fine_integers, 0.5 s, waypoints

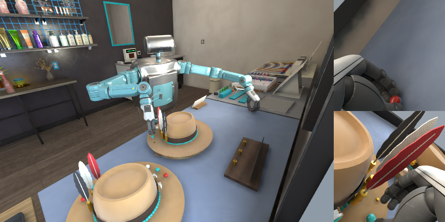R 536 -349 886, 0 0 -100, 87 -50 0, 25, tips 15 27 124, 24 67 125, 6 67 125. L 696 398 816, 0 -1 -100, -98 18 0, 10, tips 15 -34 124, 24 -59 126, 6 -60 125. Base. Camera 1140 -666 1320, -74 52 -44, 60 80 -6
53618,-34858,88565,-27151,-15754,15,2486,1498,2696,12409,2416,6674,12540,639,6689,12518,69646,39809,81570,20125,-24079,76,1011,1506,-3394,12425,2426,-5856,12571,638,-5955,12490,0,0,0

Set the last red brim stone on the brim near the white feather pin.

53683,-36320,88569,-27147,-15500,373,2481,1492,2732,12407,2414,6682,12538,636,6698,12515,69641,39502,83400,20227,-23989,74,0,1626,-4556,12093,2316,-5253,12393,635,-5447,12284,8,-15,0
